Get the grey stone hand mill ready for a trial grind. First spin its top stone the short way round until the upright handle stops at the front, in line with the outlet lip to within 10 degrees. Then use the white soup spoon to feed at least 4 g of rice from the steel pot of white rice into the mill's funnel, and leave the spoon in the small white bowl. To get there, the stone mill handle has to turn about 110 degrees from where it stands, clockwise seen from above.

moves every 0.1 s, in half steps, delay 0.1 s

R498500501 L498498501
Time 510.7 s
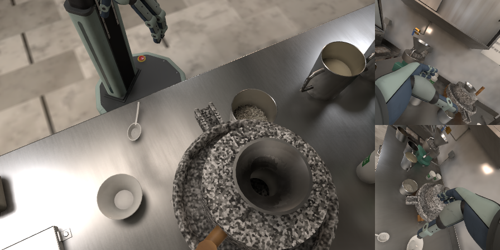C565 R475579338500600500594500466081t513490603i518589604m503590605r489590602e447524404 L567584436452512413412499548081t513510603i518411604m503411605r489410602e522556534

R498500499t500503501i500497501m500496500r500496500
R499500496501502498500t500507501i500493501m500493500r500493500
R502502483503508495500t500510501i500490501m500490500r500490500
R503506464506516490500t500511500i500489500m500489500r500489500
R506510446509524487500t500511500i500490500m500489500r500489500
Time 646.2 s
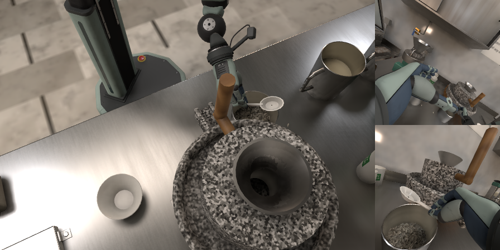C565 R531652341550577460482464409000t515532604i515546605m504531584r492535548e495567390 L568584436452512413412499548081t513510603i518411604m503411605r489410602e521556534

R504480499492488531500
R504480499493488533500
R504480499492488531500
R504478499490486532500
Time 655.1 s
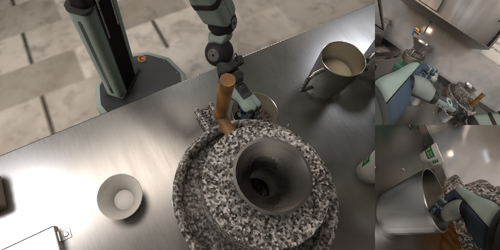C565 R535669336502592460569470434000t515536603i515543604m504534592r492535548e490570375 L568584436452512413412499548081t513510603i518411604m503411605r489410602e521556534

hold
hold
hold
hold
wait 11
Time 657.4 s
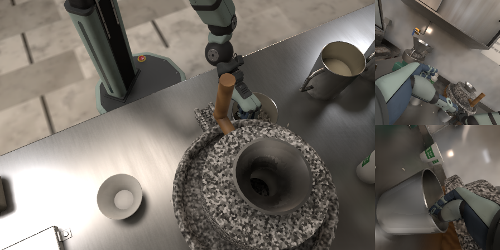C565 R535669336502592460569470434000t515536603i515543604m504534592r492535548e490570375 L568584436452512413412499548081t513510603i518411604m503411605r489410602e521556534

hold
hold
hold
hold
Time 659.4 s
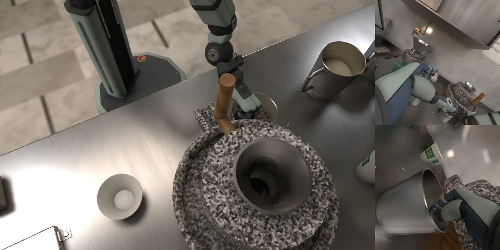C565 R535669336502592460569470434000t515536603i515543604m504534592r492535548e490570375 L568584436452512413412499548081t513510603i518411604m503411605r489410602e521556534

hold
hold
hold
hold
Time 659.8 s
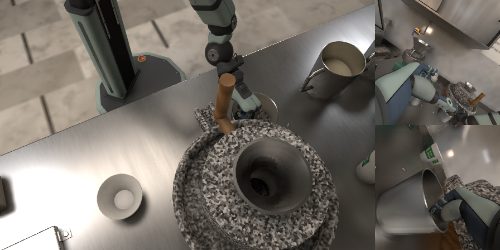C565 R535669336502592460569470434000t515536603i515543604m504534592r492535548e490570375 L568584436452512413412499548081t513510603i518411604m503411605r489410602e521556534

hold
hold
hold
hold
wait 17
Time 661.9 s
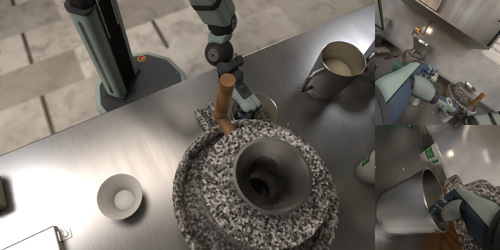C565 R535669336502592460569470434000t515536603i515543604m504534592r492535548e490570375 L568584436452512413412499548081t513510603i518411604m503411605r489410602e521556534

hold
hold
hold
hold
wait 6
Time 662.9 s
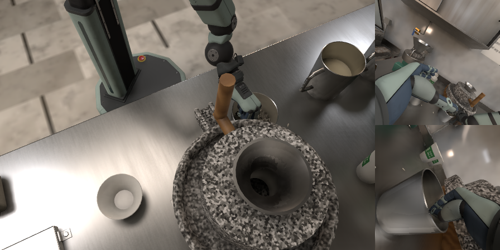C565 R535669336502592460569470434000t515536603i515543604m504534592r492535548e490570375 L568584436452512413412499548081t513510603i518411604m503411605r489410602e521556534

hold
hold
hold
hold
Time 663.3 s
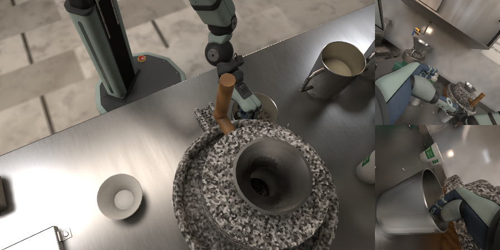C565 R535669336502592460569470434000t515536603i515543604m504534592r492535548e490570375 L568584436452512413412499548081t513510603i518411604m503411605r489410602e521556534

hold
hold
hold
hold
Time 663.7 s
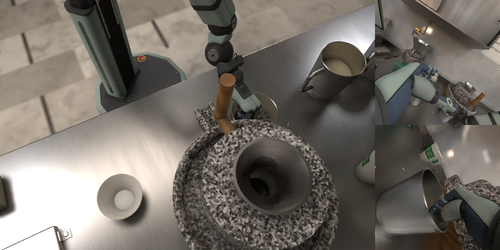C565 R535669336502592460569470434000t515536603i515543604m504534592r492535548e490570375 L568584436452512413412499548081t513510603i518411604m503411605r489410602e521556534

hold
hold
hold
hold
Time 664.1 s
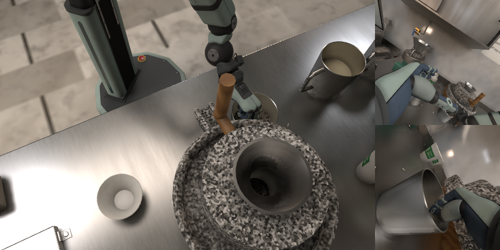C565 R535669336502592460569470434000t515536603i515543604m504534592r492535548e490570375 L568584436452512413412499548081t513510603i518411604m503411605r489410602e521556534

hold
hold
hold
hold
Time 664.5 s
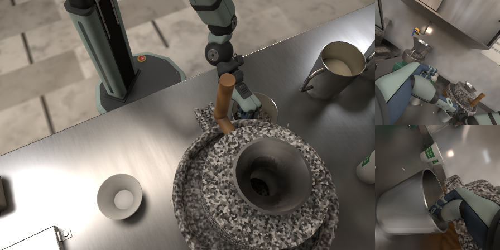C565 R535669336502592460569470434000t515536603i515543604m504534592r492535548e490570375 L568584436452512413412499548081t513510603i518411604m503411605r489410602e521556534

hold
hold
hold
hold
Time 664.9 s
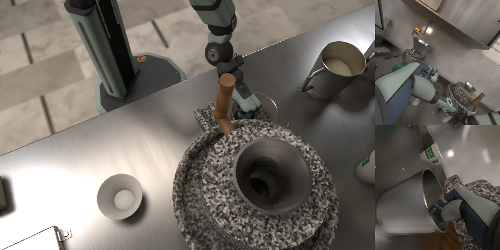C565 R535669336502592460569470434000t515536603i515543604m504534592r492535548e490570375 L568584436452512413412499548081t513510603i518411604m503411605r489410602e521556534

hold
hold
hold
R498500501502500499500t500507497i501491496m500499496r500499504
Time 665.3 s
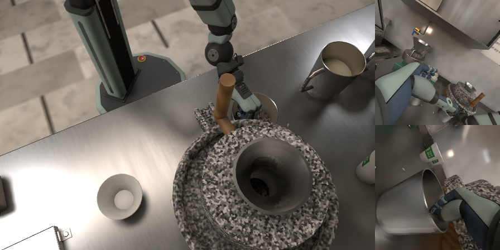C565 R535669336502592460569470434000t515536603i515543604m504534592r492535548e490570375 L568584436452512413412499548081t513510603i518411604m503411605r489410602e521556534

R500500500504500501500t497490502i498510502m501501475r500499508
R502502499509500504500t497486501i498514502m501503472
R504502501514500506500
R504504499512500505500
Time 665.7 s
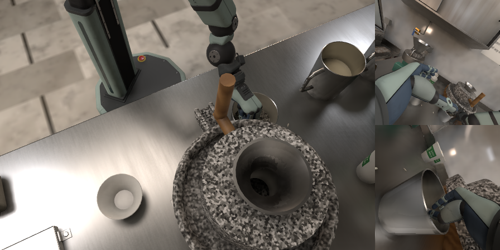C565 R536670336500594465570475433004t513527604i514552606m505535567r492533555e489570374 L568584436452512413412499548081t513510603i518411604m503411605r489410602e521556534

R501506498507500502500t500497500i499502500m500501497
R499510498m500500499
R498510499502500501500
R497510497t500501501
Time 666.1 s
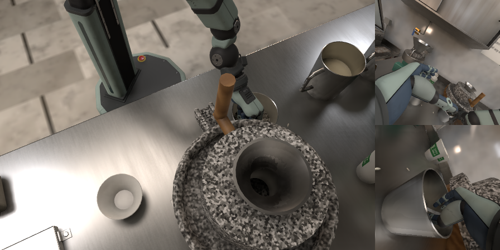C565 R536672336498595469570480432012t513522604i513556606m506536563r492534556e488570372 L568584436452512413412499548081t513510603i518411604m503411605r489410602e521556534

R497508497
R498504499t500501500
R498502499
hold
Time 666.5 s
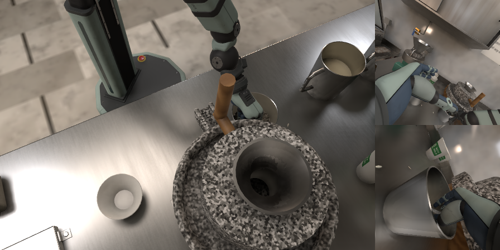C565 R536674335497595470570480432011t513523605i513556606m506536563r492534556e488571372 L568584436452512413412499548081t513510603i518411604m503411605r489410602e521556535

hold
hold
hold
hold
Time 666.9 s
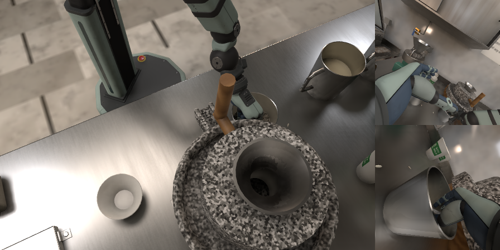C565 R536674335497595470570480432011t513523604i513556606m506536563r492534556e488571372 L568584436452512413412499548081t513510603i518411604m503411605r489410602e521556535

hold
hold
hold
Rr499500499
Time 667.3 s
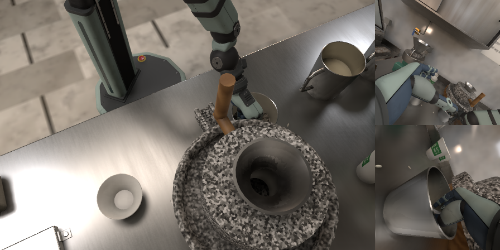C565 R536674335497595470570480432011t513523604i513556606m506536563r492534556e488571372 L568584436452512413412499548081t513510603i518411604m503411605r489410602e521556534

hold
hold
hold
Rr501500501
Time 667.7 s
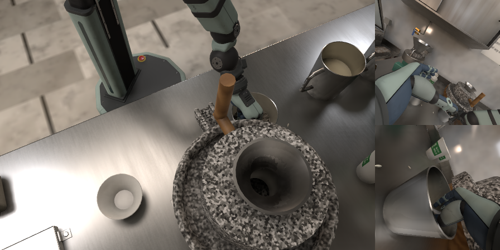C565 R536674335497595470570480432011t513523604i513556606m506536563r491534555e488571372 L568584436452512413412499548081t513510603i518411604m503411605r489410602e521556534

hold
hold
hold
hold
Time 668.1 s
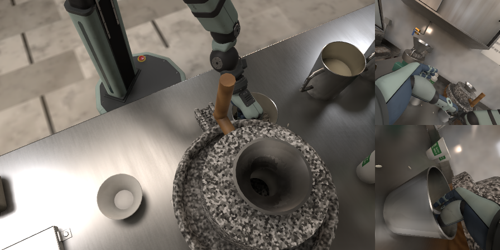C565 R536674335497595470570480432011t513523604i513556606m506536563r492534556e488571372 L568584436452512413412499548081t513510603i518411604m503411605r489410602e521556534

hold
hold
hold
hold
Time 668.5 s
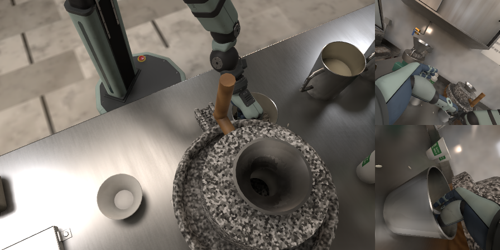C565 R536674335497595470570480432011t513523604i513556606m506536563r492534556e488571372 L568584436452512413412499548081t513510603i518411604m503411605r489410602e521556535

hold
hold
hold
hold
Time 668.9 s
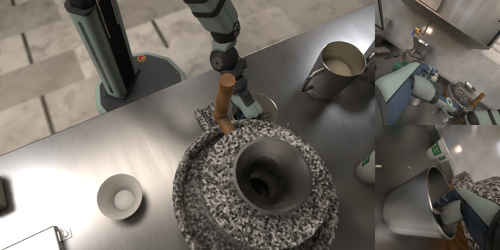C565 R536674335497595470570480432011t513523604i513556606m506536563r492534556e488571372 L568584436452512413412499548081t513510603i518411604m503411605r489410602e521556535

hold
Rr499501500
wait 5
Rr501500500
Rr501499500
hold
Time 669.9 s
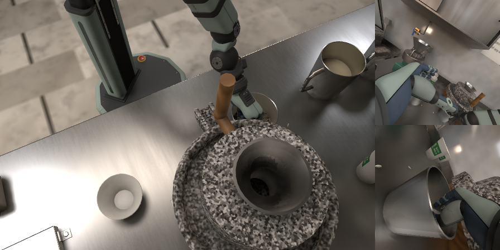C565 R536674335497595470570480432011t513523604i513556606m506536563r491534556e488571372 L568584436452512413412499548081t513510603i518411604m503411605r489410602e521556534

hold
hold
hold
hold
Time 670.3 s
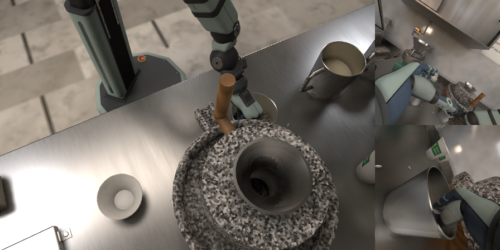C565 R536674335497595470570480432011t513523604i513556606m506536563r492534556e488571372 L568584436452512413412499548081t513510603i518411604m503411605r489410602e521556534

hold
hold
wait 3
Ri500497500
Rt500504500i501494500
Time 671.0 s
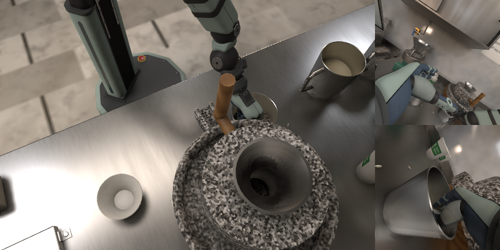C565 R536674335497595470570480432011t513523604i513556606m506536563r492533556e488571372 L568584436452512413412499548081t513510603i518411604m503411605r489410602e521556535

Ri501494500
Ri501494500
Rt500504500i501494500
Ri501494499
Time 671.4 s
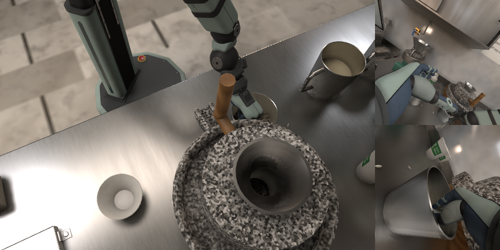C565 R536674335497595470570480432004t513527604i514550606m506536563r492533556e488571372 L568584436452512413412499548081t513510603i518411604m503411605r489410602e521556535

Rt500504500i501494499
Rt500501500i500497499
Rt501506498i501492497m500500499r500500499
Rt501512495i502487494m500500497r500500497
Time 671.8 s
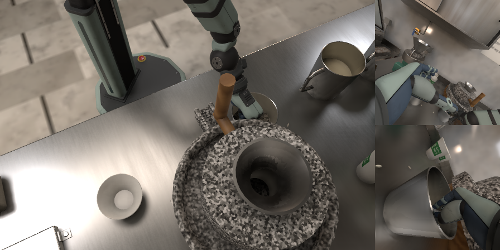C565 R536674335497595470570480432000t513528605i514545606m506536563r492533556e488571372 L568584436452512413412499548081t513510603i518411604m503411605r489410602e521556534

Rt501514495i502485494
Rm500500497
Ri501488495m500500497r500500498
Rt501513495r500500498
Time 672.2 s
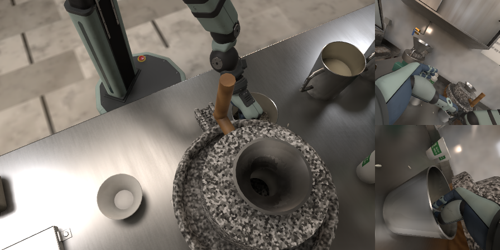C565 R536674335497595470570480432000t513530604i518541605m506536559r492534553e488571372 L568584436452512413412499548081t513510603i518411604m503411605r489410602e521556534

Rm500500497r500500498
hold
Rt503513496m500500497r500500498
hold
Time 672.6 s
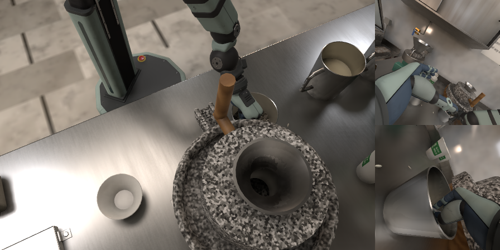C565 R536674335497595470570480432000t512531603i515541605m506536556r492534551e488571372 L568584436452512413412499548081t513510603i518411604m503411605r489410602e521556534

hold
Rm500501498r500501498
hold
Rt502511496i501491496
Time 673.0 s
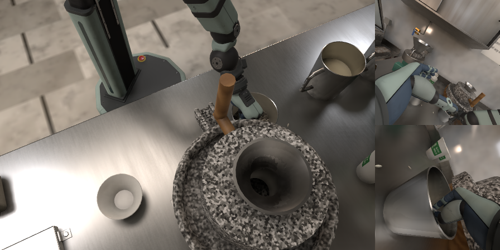C565 R536674335497595470570480432000t513531604i514541605m506537554r492534548e488571372 L568584436452512413412499548081t513510603i518411604m503411605r489410602e521556534

Rt502508498i501494498r500501499
hold
Rr500498501
hold
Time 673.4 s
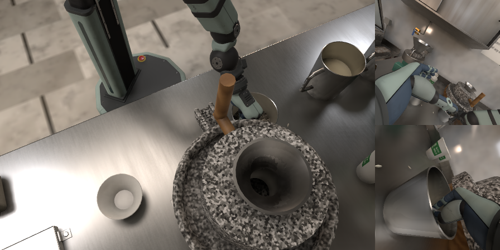C565 R536674335497595470570480432000t513531604i514543605m506537553r492535547e488571372 L568584436452512413412499548081t513510603i518411604m503411605r489410602e521556534

Ri501492497
Rr500498501
hold
hold
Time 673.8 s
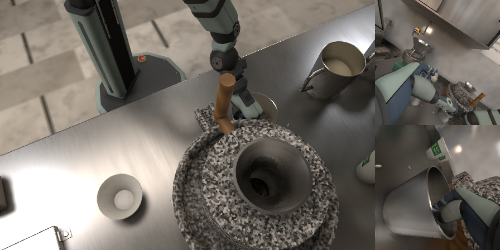C565 R536674335497595470570480432000t513530604i514542605m506537553r492532549e488571372 L568584436452512413412499548081t513510603i518411604m503411605r489410602e521556534

hold
hold
hold
hold
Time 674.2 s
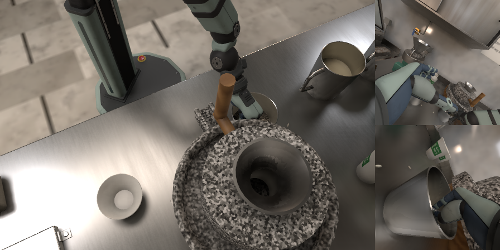C565 R536674335497595470570480432000t513530604i514542605m506537553r492532549e488571372 L568584436452512413412499548081t513510603i518411604m503411605r489410602e521556534

hold
hold
hold
hold
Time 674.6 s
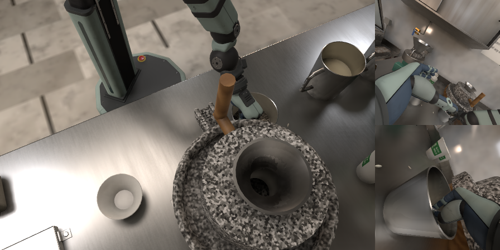C565 R536674335497595470570480432000t513530604i514542605m506537553r492532549e488571372 L568584436452512413412499548081t513510603i518411604m503411605r489410602e521556534

hold
hold
hold
hold
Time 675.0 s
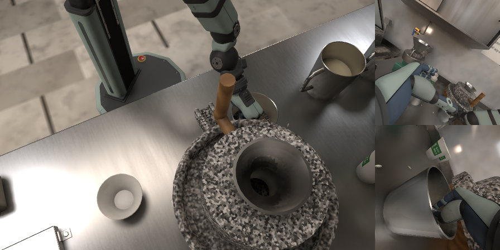C565 R536674335497595470570480432000t513530604i514542605m506537553r492532549e488571372 L568584436452512413412499548081t513510603i518411604m503411605r489410602e521556534

hold
hold
hold
hold
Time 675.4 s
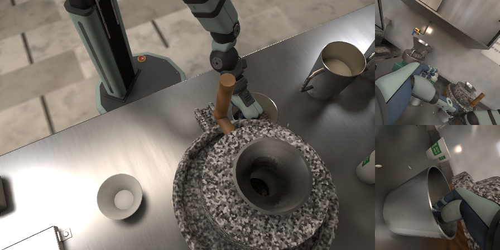C565 R536674335497595470570480432000t513530604i514542605m506537553r492532549e488571372 L568584436452512413412499548081t513510603i518411604m503411605r489410602e521556534

hold
hold
hold
hold
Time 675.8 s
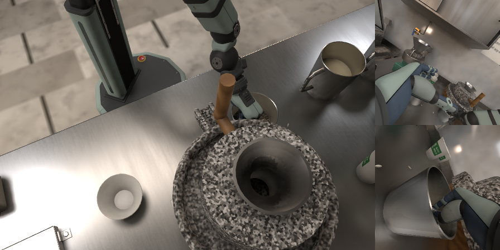C565 R536674335497595470570480432000t513530604i514542605m506537553r492532549e488571372 L568584436452512413412499548081t513510603i518411604m503411605r489410602e521556534

hold
hold
hold
hold
